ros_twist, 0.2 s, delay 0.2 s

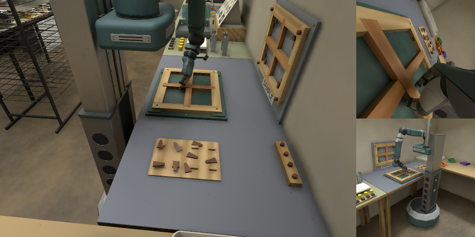R 168 259 830, -37 -3 -93, 3 -100 2, 11, tips 15 30 124, 15 68 125, 7 45 62. Base. Camera 249 -693 1366, -8 78 -62, 99 11 1

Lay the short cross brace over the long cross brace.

twist: {linear: {x: 0.000, y: 0.002, z: -0.001}, angular: {x: 0.00, y: 0.00, z: 0.00}}
gripper: {position: 0.000}
thumb: {thumb_x: -0.016, thumb_y: -0.096, thumb_z: 0.063}
index: {index_x: -0.029, index_y: 0.104, index_z: 0.087}
middle: {middle_x: 0.000, middle_y: 0.000, middle_z: 0.000}
cmd_vel: {linear: {x: 0.000, y: 0.000}, angular: {z: 0.00}}
